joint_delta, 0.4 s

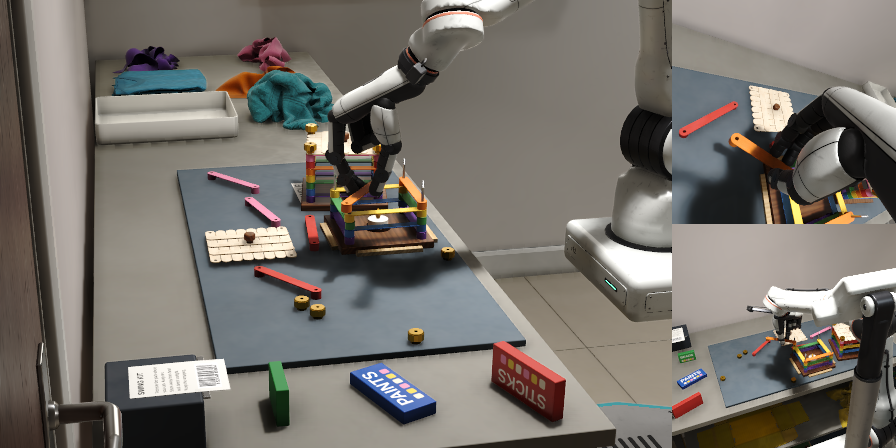R joints -18 3 107 -53 62 55, 609 89 146, -2 1 -100, 82 -58 -3, 12, tips 21 49 176, 34 82 178, 9 82 178, -15 61 80, -31 59 73. Torso joints 374. Base. Camera 981 1706 711, -18 -92 -36, -98 20 0

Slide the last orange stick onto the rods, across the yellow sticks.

R639447530716335148488t501510497i499496499m499495498r500501500l501499500 B500500500
